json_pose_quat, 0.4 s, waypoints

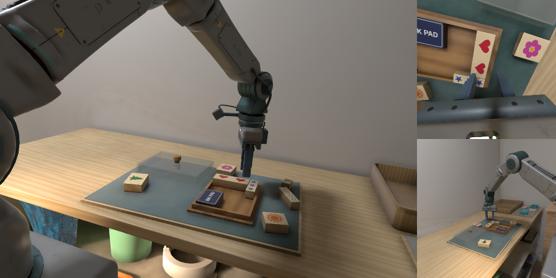R 636 -179 69, 0 0 -100, 94 35 0, 40. Base. Camera -89 -327 341, 91 33 -26, 36 -93 7
{"arm": {"position": [0.636, -0.179, 0.069], "rotation": [0.001, -0.572, -0.820, -0.002], "gripper": 0.040}, "base": [0.000, 0.000, 0.000]}

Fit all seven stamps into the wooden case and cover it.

{"arm": {"position": [0.677, -0.246, 0.068], "rotation": [-0.002, -0.276, -0.961, -0.002], "gripper": 0.036}}
